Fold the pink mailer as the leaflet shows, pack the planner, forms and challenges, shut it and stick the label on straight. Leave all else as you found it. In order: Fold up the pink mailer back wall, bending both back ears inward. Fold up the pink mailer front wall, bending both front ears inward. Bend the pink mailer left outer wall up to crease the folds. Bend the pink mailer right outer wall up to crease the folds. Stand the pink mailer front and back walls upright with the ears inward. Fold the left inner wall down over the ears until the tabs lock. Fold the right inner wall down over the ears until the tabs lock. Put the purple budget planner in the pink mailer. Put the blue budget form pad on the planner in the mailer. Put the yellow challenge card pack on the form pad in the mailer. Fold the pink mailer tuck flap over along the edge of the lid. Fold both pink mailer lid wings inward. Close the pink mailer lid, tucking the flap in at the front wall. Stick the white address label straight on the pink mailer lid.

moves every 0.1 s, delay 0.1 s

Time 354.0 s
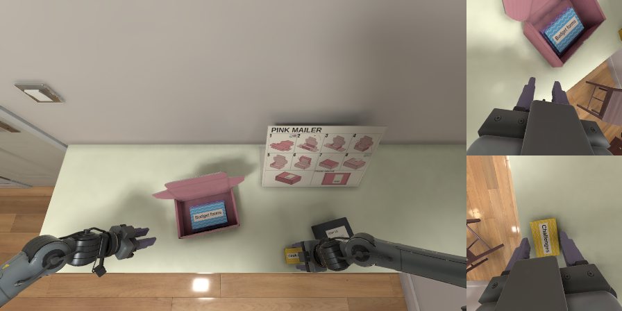C567 R562726240476597494490503599063e639611231 L430699257546587516571475434036e367591195 E488568

R500509500
R500503500
hold
R500500500500501500481
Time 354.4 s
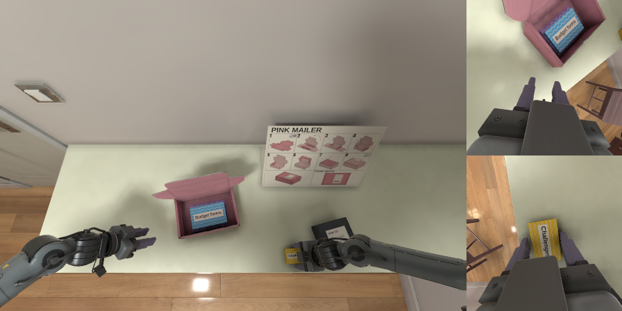C567 R562729240476597494490503599063e638613231 L430699257546587516571475434036e367591195 E488568

hold
hold
hold
hold
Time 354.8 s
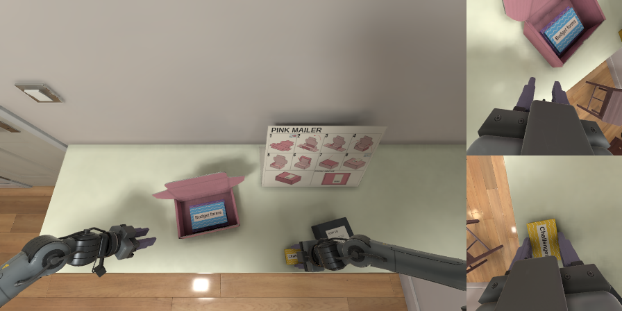C567 R562729240476597495491503600053e638613231 L430699257546587516571475434036e367591195 E488568

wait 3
R500477500
R499456500
R496454503
R487462506500499500500
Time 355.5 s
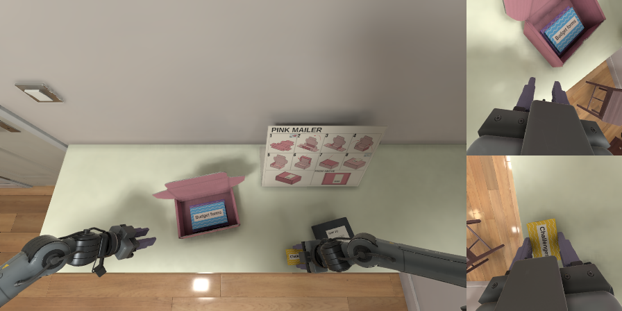C567 R562717240476597495491503600052e642605233 L430699257546587516571475434036e367591195 E488568

R475473511500498500500
R466484516500497500500e483524515
R458493519500496500500
R454497521500496500500
